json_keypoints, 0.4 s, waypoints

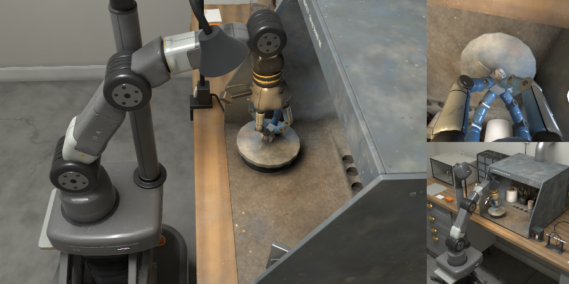R 20 437 79, 5 13 -99, -81 59 4, 18, tips 0 -17 122, 14 0 121, 0 14 121, -14 0 121. Camera 664 280 737, -68 4 -74, 5 100 1
{"arm": {"points": [14.3, 421.2, 197.9, 35.4, 426.1, 78.3, 4.9, 448.3, 79.8], "thumb": [0.0, -16.9, 121.6], "index": [13.8, 0.0, 121.1], "middle": [0.0, 14.2, 121.4], "ring": [-14.4, 0.0, 121.3]}}

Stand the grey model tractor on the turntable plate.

{"arm": {"points": [14.2, 421.2, 197.8, 38.9, 423.5, 78.1, 1.2, 450.9, 79.9], "thumb": [0.0, -20.9, 121.6], "index": [20.4, 0.0, 122.0], "middle": [0.0, 20.0, 122.3], "ring": [-20.0, 0.0, 122.2]}}
